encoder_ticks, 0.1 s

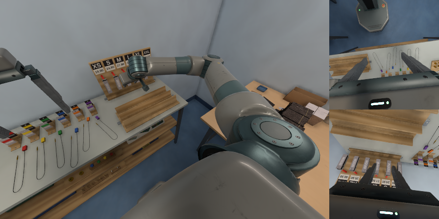R joints 78 45 -77 120 -138 85 -107, 701 -212 218, 71 0 -70, 0 100 0, 57. L joints 117 35 -87 116 -62 96 -97, 473 131 373, 0 0 -100, 0 100 0, 128. Torso joints 706. Base. Camera 119 -47 620, 53 -39 -75, -60 -80 0
2940,2564,1177,3419,477,3013,828,57,3376,2446,1057,3368,1340,3144,946,128,706,0,0,2048

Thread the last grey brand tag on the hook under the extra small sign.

2950,2659,1197,3485,522,3003,805,57,3376,2446,1056,3368,1339,3144,946,128,706,0,0,2048
